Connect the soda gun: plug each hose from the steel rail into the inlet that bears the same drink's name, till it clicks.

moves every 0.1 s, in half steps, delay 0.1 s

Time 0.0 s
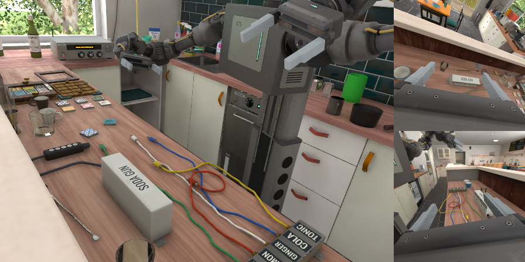C526 R460564500554507416419479446110e458571612 L530520376421550463448480583110e642499384

hold
L499506499
L496518499503502497500
L492540497504506493500
L484562498507512490487
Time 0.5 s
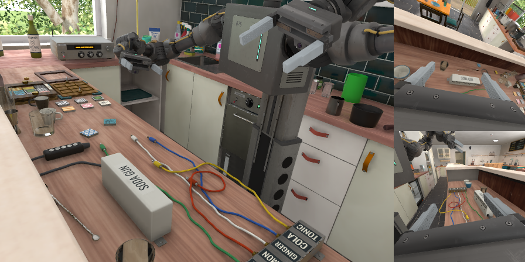C526 R460564500554507416419479446110e458571612 L530522376422551465449479583110e641500383

L475586503507518487500
L466606511510524485488
L459616524509528480500
L457616536506532480487
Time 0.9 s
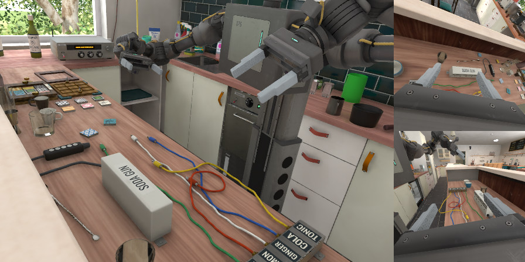C526 R460564500554507416419479446110e458571612 L525540377423560478458479588085e636510378

L454610550504534482500
L455602557503536480487
L458592563502538482500
L462584565499540482488e411580481
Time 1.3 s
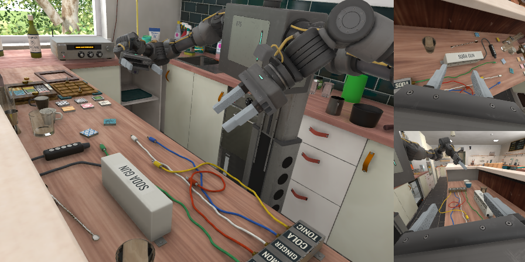C526 R460564500554507416419479446110e458571612 L516561387429570498478481596058e622527371

L467576566495540483500e422550486
L472568569493540484500e421532491
L479564568492538483500e425522492
L484562563493538484500e434516495
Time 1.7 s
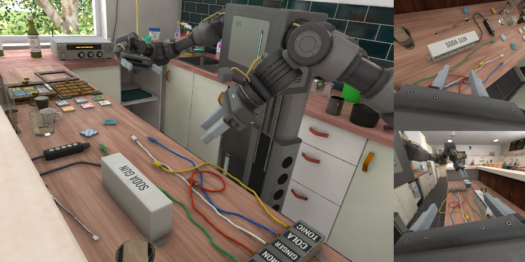C526 R460564500554507416419479446110e458571612 L509576400439578513502485599046e606539367

L489562561490540484500e435508496
L494560556489540486500e441500496
L499558551487538487500e439500501
L505560545486538486500e442498501
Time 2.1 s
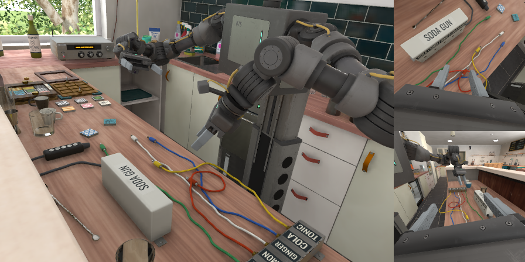C526 R460564500554507416419479446110e458571612 L507588412452585522527490596046e593541367

L509562541486538486500e448494501
L512562533486538486500e449490502
L515566527485538487500e449494505
L520570520483538486500e448496506
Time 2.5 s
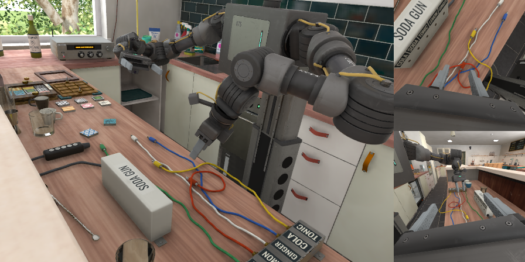C526 R460564500554507416419479446110e458571612 L509601419467591524551495586046e582540367

L522570512482534487500e456502507
L521568504483532488500e456500509
L517556500487526490500e466502508
L513540499490518493500
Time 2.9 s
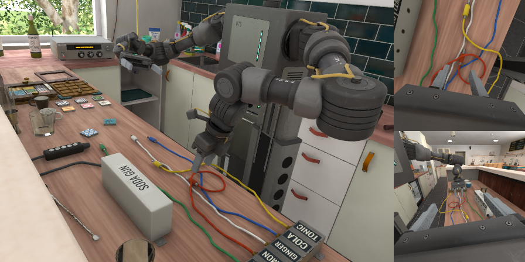C526 R460564500554507416419479446110e458571612 L513614422480596520569500572046e573540368

L509526497
L504518499
L500510500500500500500
hold
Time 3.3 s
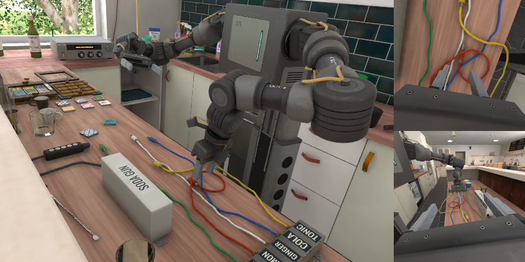C526 R460564500554507416419479446110e458571612 L514620421483597518573500568046e570542369

L500500500
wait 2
L501504501497500497476
L501512501496500496500
L499524501493498493500e467502510
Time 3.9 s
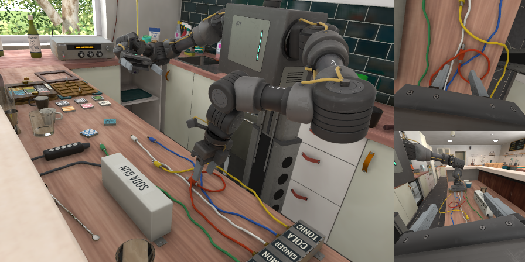C526 R460564500554507416419479446110e458571612 L515620421484597517573500568046e569542369

L497534503490498490500e457500511
L496538504492498491500e453500515
L497536506493498493500e467512512
L497528506e479512510
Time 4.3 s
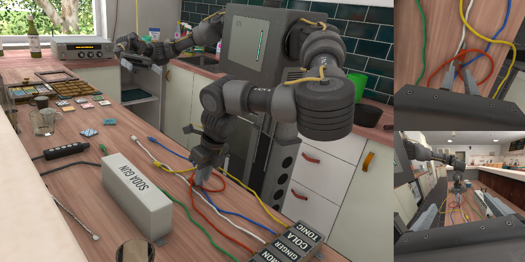C526 R460564500554507416419479446110e458571612 L514626422489599512573500569022e562542372

L496518507e486512508
L491508508
L487502515
L481500521
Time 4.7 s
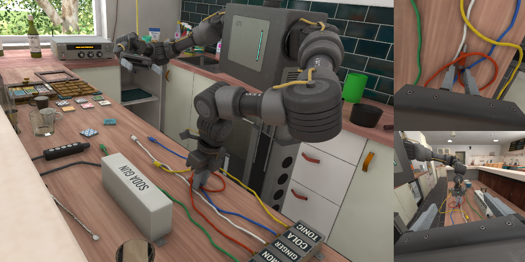C526 R460564500554507416419479446110e458570612 L513630423491599510572500569022e558545373

L478498524
L476498527
L476500527e460492516
L474500525e457482516
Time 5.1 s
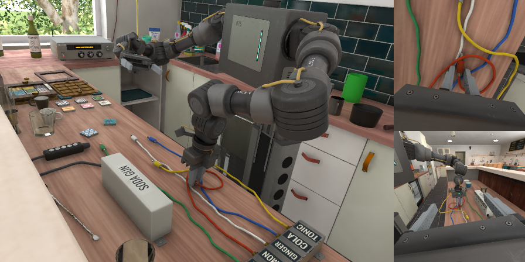C526 R460564500554507416419479446110e458570612 L509630427491599510572500569022e553546376

L476500524
L481500521
L487500515
L490500510
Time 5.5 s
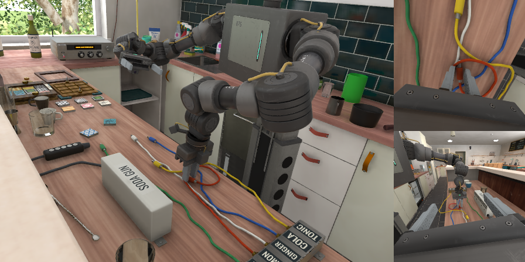C526 R460564500554507416419479446110e458571612 L505630432491599510572500569022e546543379

hold
hold
hold
L497492506
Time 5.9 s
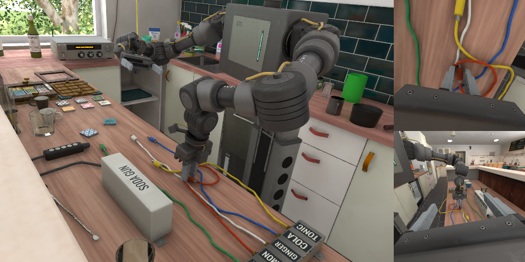C526 R461564499554507416419479446110e458571612 L504630432491599509572500570023e545543380

L499484504503500503511
L499482501504498507500
L500484500508492511523
L503482500515488519500
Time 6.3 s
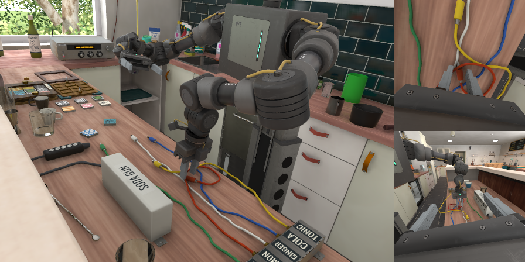C526 R460564500554507416419479446110e458571612 L504628433489599510572500570034e546542379

L507480496520482523500
L510482493520480526500
L513486493521480527500
L511490494521480527500
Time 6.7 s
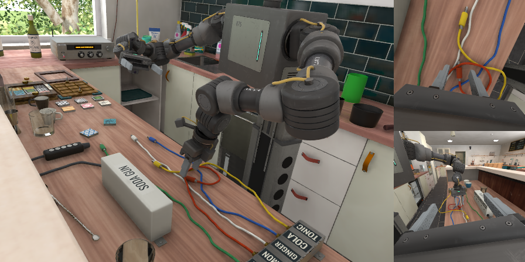C526 R460564500554507416419479446110e458571612 L505624432474595519563501577046e560544373

L510492493521480524500
L506494494518484521500
L503496494513488516500
L501498499507494510500
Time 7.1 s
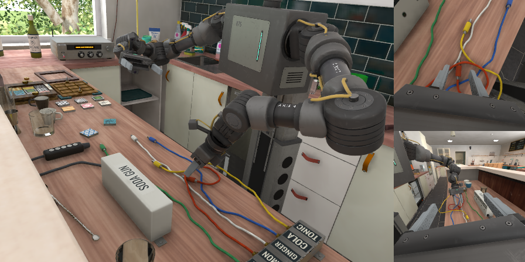C526 R460564500554507416419479446110e458571612 L507623431456586527553500585046e579548369

hold
hold
hold
hold
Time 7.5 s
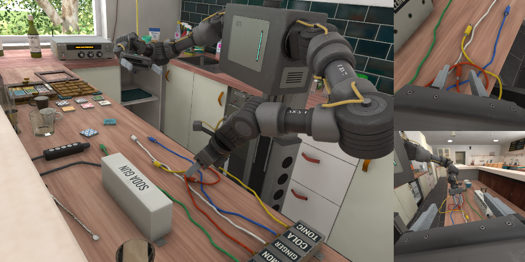C526 R460564500554507416419479446110e458571612 L507622430452583528550500586046e584548369

L501510501500496500476
L501520501500490500500
L503532503500488500500
L501538501500488500500
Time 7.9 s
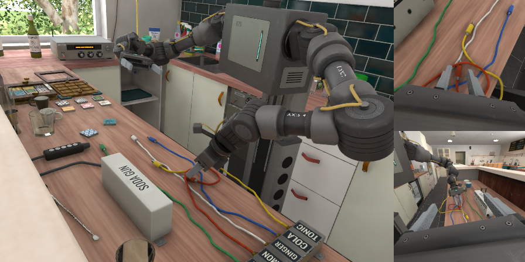C526 R460564500554507416419479446110e458571612 L507625431451583526547500588028e584550369

L501534501
L500522500
L500508500
hold
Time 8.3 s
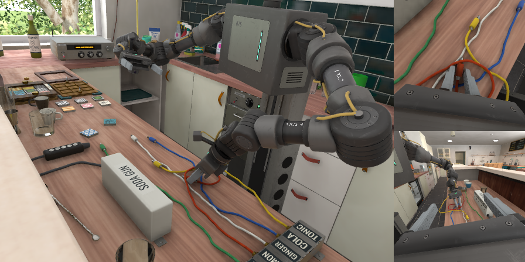C526 R460564500554507416419479446110e458571612 L507631431450583524543500590022e584554370

L500500500
L500500500500500500478
hold
hold
hold
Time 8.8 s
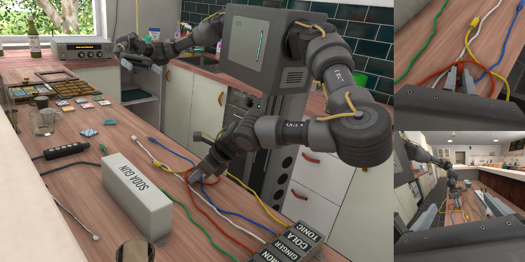C526 R460564500554507416419479446110e458571612 L507631431450583524543500590015e584554370

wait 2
L507498499497500494500
L514494497493500487500
L523492495490500479500
L527490493489500477500
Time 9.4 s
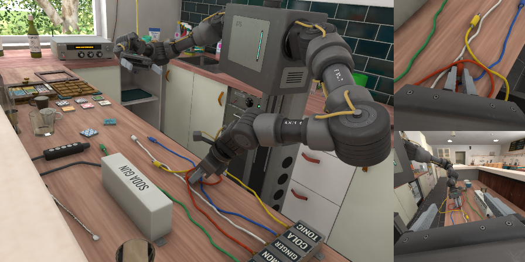C526 R460564500554507416419479446110e458571612 L509631431453585523543500590014e583553370

L531492492489500480500e462474498
L535492493492500483500e475476497
L533492493e493478496
L528490495e510486496
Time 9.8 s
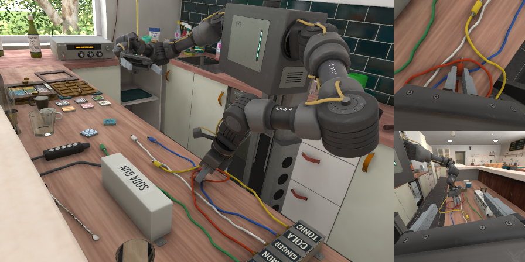C526 R460564500554507416419479446110e458571612 L514629429464592517543500590014e576549370

L518490496
L510490496
L504494499
hold
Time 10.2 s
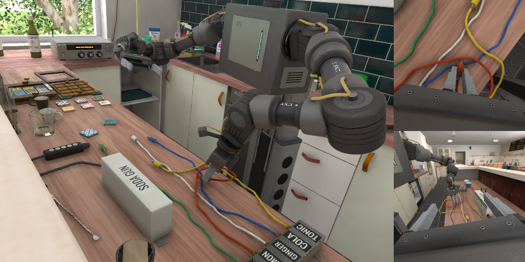C526 R460564500554507416419479446110e458571612 L518627428466593516543500590014e578546369

hold
hold
L509500497496500490500
L516498493492500483500
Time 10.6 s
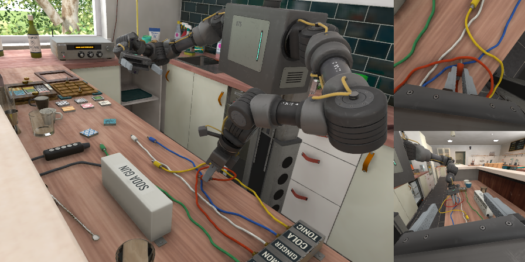C526 R460564500554507416419479446110e458571612 L519627428466593516543500590014e578546369

L521496490490500479500
L521494488490500481500
L521484488496500493500
L519474490503500506500
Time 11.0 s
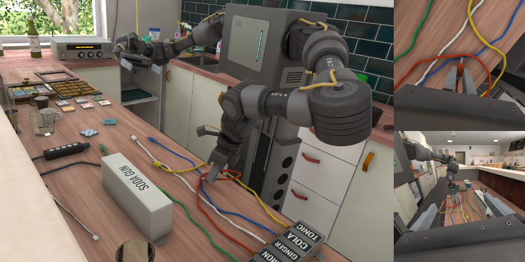C526 R460564500554507416419479446110e458571612 L522626426478597511543500590014e570543369

L514464495508500517500
L507458499511500523500
L497462503512500527500
L491472506512500527500
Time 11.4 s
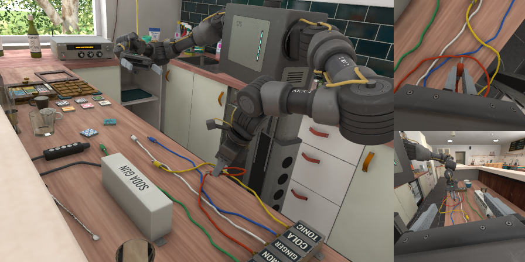C526 R460564500554507416419479446110e458571612 L525619425467593516543500590014e581540367

L493486504510500519500
L497494500
L499498499
hold
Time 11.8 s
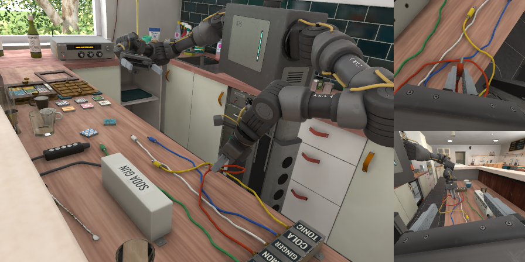C526 R460564500554507416419479446110e458571612 L524616426458588521543500590014e593540367

hold
Le496492499
Le490478496
Le484466496
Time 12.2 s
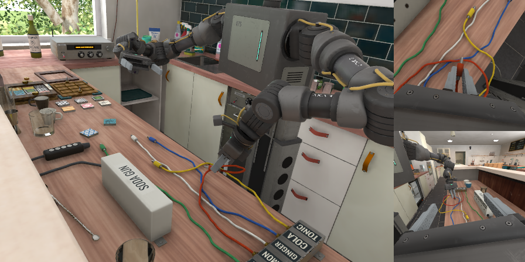C526 R460564500554507416419479446110e458571612 L523616426458588521543500590014e593540366

Le484466496
Le484466496
Le482466498
Le479462498
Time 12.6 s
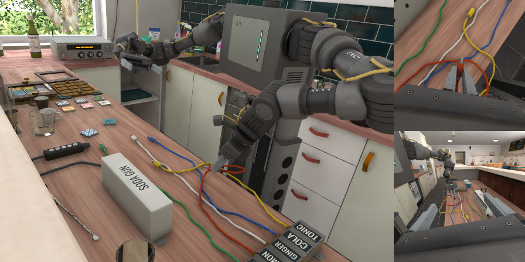C526 R460564500554507416419479446110e458571612 L523616426458588520543500590014e590534366

Le477462500
Le475460500
Le472460500
Le469460502
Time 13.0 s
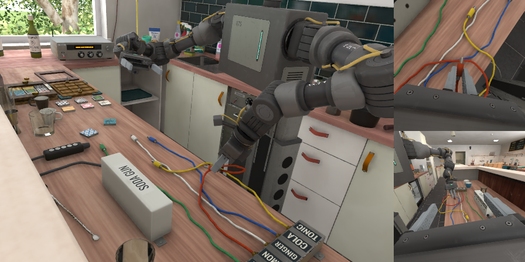C526 R460564500554507416419479446110e458570612 L523616426458588520543500590014e586526365

L500492500499494501500e467462504
L499484499499486501500e476470504
L489468500500474503500e472470505
L476456501501466501500e442448515
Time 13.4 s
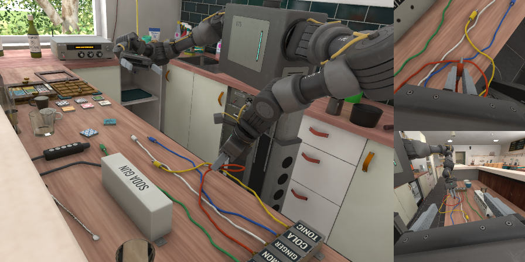C526 R460564500554507416419479446110e458571612 L523614426456588517537500593014e581519366

L452458508500460503500e388434531
L431472512499460504500e358444546
L416490515499458504500e349466558
L414504512499458504500e354488568
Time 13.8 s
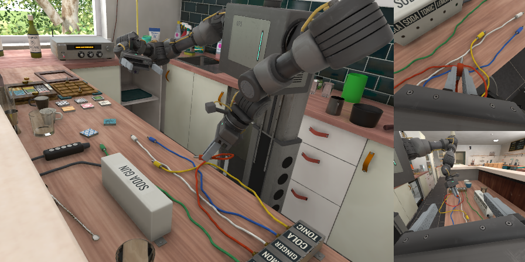C526 R460564500554507416419479446110e458570612 L513607427451587505512501599014e563508371

L415516507499458504500e362506573
L418522505500458506500e377516575
L419528500500456506500e399530568
L422534495499456504500e419544560
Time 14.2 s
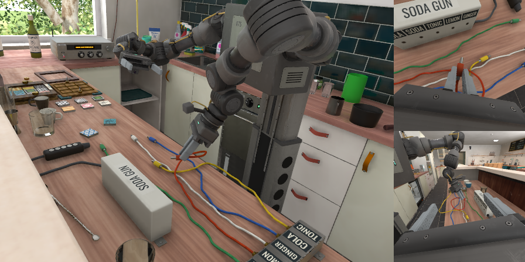C526 R460564500554507416419479446110e458571612 L496610428449585490483502599014e537508384

L425538489499458504500e439560546
L430542482499458504500e454570536
L444538477500458506500e469566528
L459532475500458506500e469550531
